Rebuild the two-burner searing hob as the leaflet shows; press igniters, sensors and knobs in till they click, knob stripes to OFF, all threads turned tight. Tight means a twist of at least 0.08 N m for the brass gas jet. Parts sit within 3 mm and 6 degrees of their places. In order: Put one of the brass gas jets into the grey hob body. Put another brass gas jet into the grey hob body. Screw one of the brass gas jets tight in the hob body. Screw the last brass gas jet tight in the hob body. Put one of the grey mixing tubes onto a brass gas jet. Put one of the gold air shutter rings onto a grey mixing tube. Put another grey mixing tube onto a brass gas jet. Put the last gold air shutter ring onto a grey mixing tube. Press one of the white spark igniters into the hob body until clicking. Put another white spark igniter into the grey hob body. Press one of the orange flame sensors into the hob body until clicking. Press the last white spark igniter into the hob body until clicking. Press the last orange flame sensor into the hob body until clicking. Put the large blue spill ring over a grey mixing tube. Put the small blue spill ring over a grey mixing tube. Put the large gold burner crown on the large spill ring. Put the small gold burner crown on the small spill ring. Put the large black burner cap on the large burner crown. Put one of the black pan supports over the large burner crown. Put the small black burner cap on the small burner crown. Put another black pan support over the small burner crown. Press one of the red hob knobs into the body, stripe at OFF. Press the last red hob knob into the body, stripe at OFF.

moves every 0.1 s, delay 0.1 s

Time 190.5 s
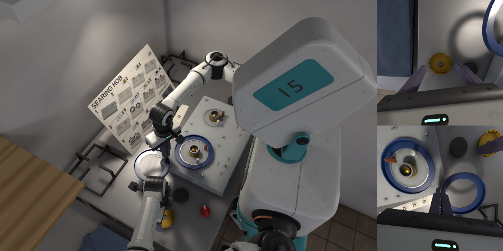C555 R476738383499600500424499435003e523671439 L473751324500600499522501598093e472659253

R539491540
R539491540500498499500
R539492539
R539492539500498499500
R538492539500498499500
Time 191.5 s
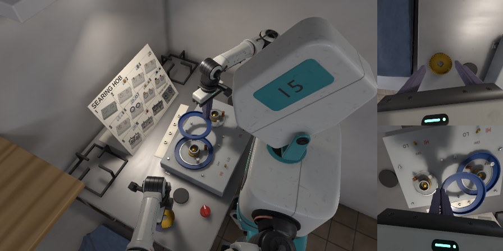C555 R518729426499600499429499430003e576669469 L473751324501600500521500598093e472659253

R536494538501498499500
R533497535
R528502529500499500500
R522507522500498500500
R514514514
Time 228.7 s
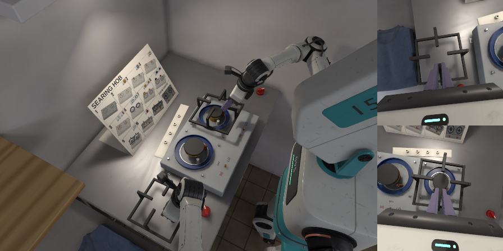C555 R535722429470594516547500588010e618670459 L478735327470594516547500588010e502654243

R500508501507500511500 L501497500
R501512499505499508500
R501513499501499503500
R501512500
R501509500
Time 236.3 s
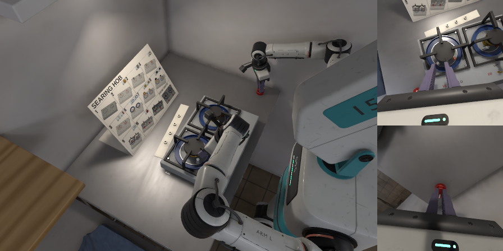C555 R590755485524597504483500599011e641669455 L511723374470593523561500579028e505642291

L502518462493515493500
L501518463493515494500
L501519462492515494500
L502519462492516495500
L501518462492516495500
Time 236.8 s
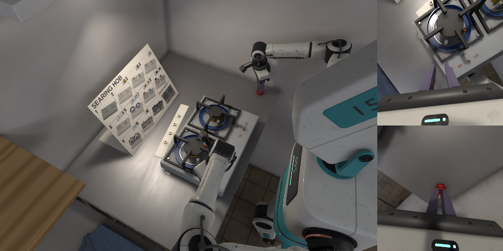C555 R590755485524597504483500598011e641669455 L511733354488598518582500558028e499649272

L500518462491515496500
L500520462491515496500e500506483
L500521467492514497500e500506488
L500522476493512498500
L500517486495508499500
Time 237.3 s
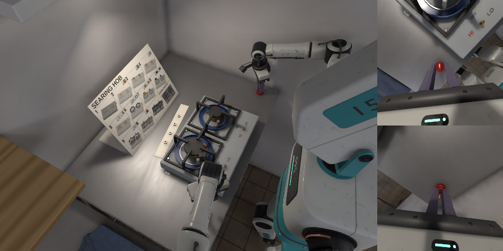C555 R590755485524597504483500598011e641670455 L512743334499600505595500532028e498654260

L500508495
hold
L500500500
hold
L500503500
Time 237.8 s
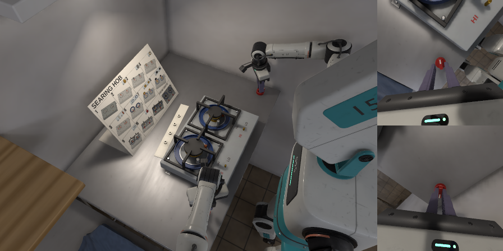C555 R590755485524597504483500599011e641669455 L512748330500600500597500525028e498656260

L501509501500499500500
L502512501
L501510501500499500500
L500509500
L500509500
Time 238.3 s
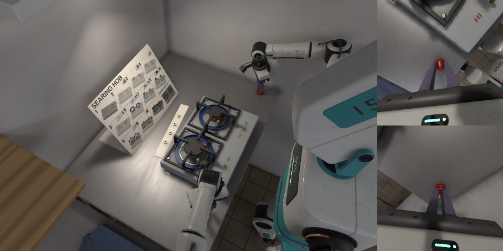C555 R590755485524597504483500598011e641670455 L512753330500600500596500527028e497658261

L500506500
L500502500
hold
L500500500500500500472
hold
hold
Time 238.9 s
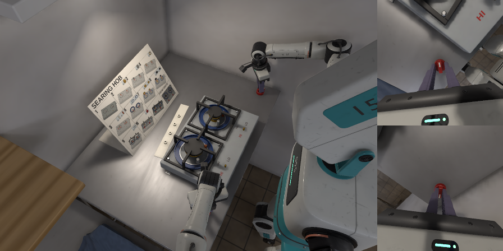C555 R590755485524597504483500598011e641670455 L512755330500600500596500527028e497660262

hold
hold
hold
R499499500 L500499500
R499490499 L500491500
R497480497 L500480500
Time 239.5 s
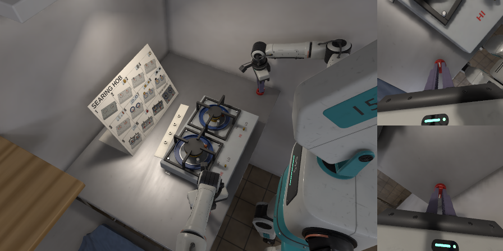C555 R590753485524597505483500598011e641669455 L512753330500600500596500527011e497659261

R492476491 L499467500500501500500
R486476484 L499459499
R479475476500501500500 L499462499
R473475470 L499471500499501499500e505482498
R468477466 L499484500e503489500
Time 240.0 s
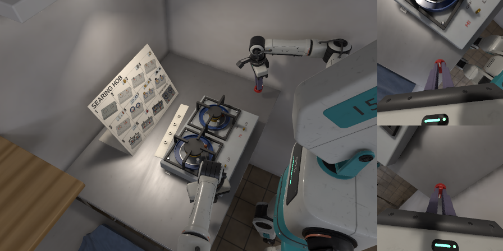C555 R583741477524597505484499599011e640669455 L512736330500600501597500526011e499651258

R466477464499501499500
R466477462
R466477461499501500500e465500507 L500500500
R466477462e462497505
R466477463500501500500e459497504
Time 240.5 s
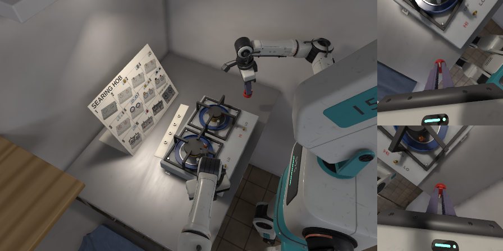C555 R562727455524597504485500599011e620671459 L512733330500600500597500525011e500648258

R466477463e457497501
R466477463499501500500e456491497 Le500501500
R468481465499501500500e460487495
R472488469e464486493
R480499477e476488494
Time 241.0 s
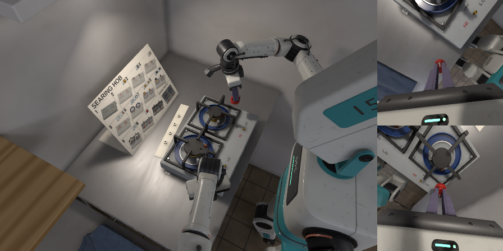C555 R546717437525597504486500599011e601667458 L512734330500600500597500525011e500649258

R488508487e490491497
R495508495499501501500
hold
hold
hold
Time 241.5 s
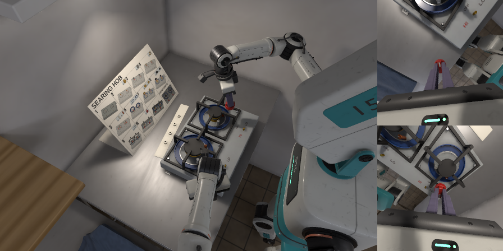C555 R541719432524597503487500599011e595663457 L512734330500600500597500525011e500649258

hold
hold
hold
L500501500
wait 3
B500500497
B499500487
B497500474
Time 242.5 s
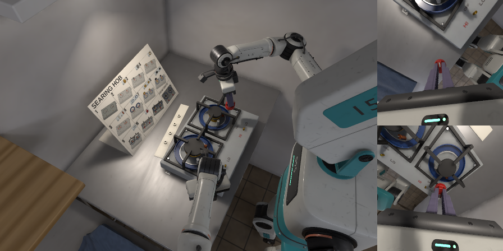C555 R542719432525597503488500599011e595663457 L512734330500600500597500525011e500649258

R501500501 B495500461
L501499501 B493500449
B492501439
R501500500 L500500501 B492501432
R501500500 B491501428
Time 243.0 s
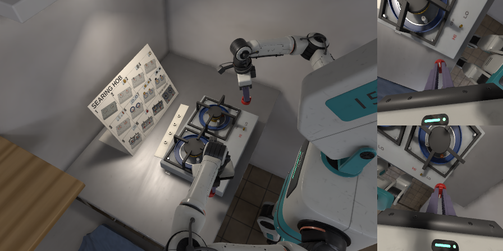C555 R563719440525597499504500600011e620663455 L517734344500600500600500509011e494649275

B491500426
B491500426
B491501430
L500500500 B492501436
L500500499501500500500 B493500444
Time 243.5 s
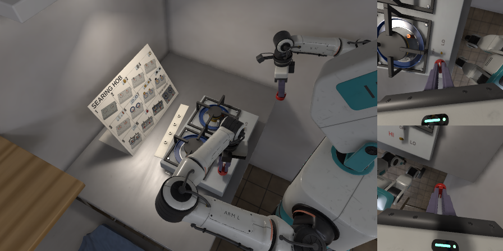C555 R602719445523597492531500595011e661664444 L531734366500600499598500481011e490649305

L500500500 B494500454
R499500500500500499500 B496500467
B498500481
L498500499
R499500500
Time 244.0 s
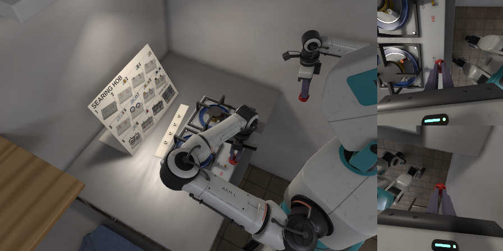C555 R624719443522597489545500589011e681663433 L542734375500600500594500466011e491649322

R499500500
hold
hold
R495501498500492500500e495493501 L495501498500494500500
R489502496500484500500e489487502 L490501496500488500500
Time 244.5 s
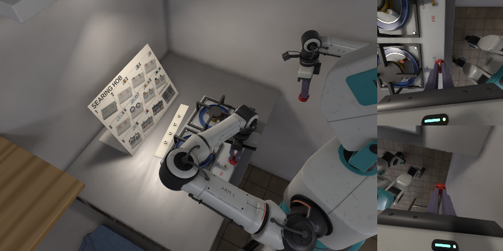C555 R623719443522597489545500589011e681663434 L541734375500600500594500467011e491649322

R486502495500481500500e488486502 L487501494500485500500
R487502495500481500500e488490502 L487502494500485500500
R487502495500481501500e490489501 L488503495500486500500
R487502496500481501500e489491501 L490503496499485501500
R487502496500481500500e488495502 L494502498499472501500
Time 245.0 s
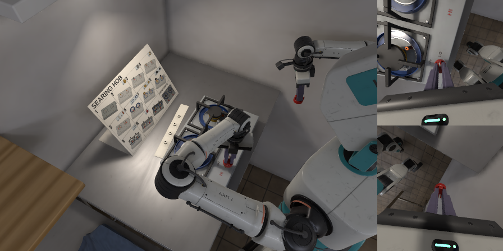C555 R617720441525597497513500599011e675657434 L535735372500600500600500491011e488649316

R487503495500481500500 L497501500500459500500
R486502495500481500500 L500500500500453500500
R486502495500481500500 L500500499500452500500e502495500
R486502495500481500500 L500500500500452500500
R487503496500482501500 L501500500501455500500
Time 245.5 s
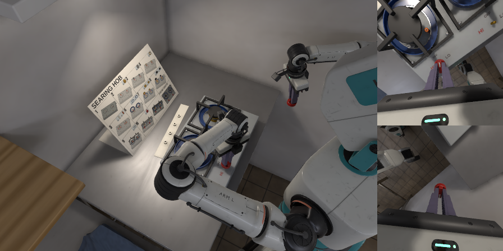C555 R609721438525597506477500597011e668656436 L534735372500600500580501560011e489648315

R486502496500482501500 L500500500501472500500
R486502495500481500500 L500500500500490500500
R486502495500481500500
R486503495500481500500
R486502495500481500500e490496500
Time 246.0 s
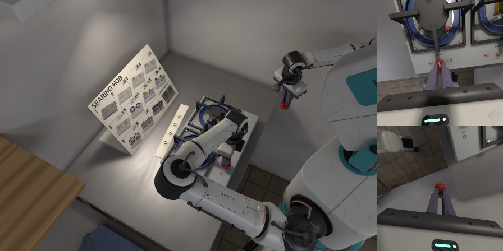C555 R601723435520597515441500581011e661656436 L534735372500600500547500588011e489647315

R486502495500481500500
R486502495500481500500
R485503495500481501500
R485502495500481501500
R486502494500481500500
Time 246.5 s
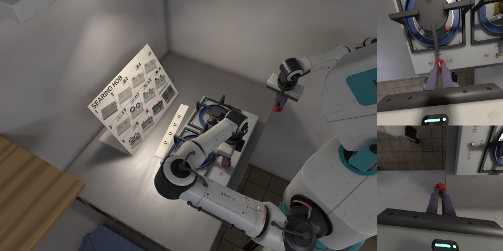C555 R594724433514597521418500557011e658655437 L534736372500600500548500588011e489647315

R486502494500481500500
R485503494500482500500
R485503495500482500500
R485502495500481500500
R486502494500481500500
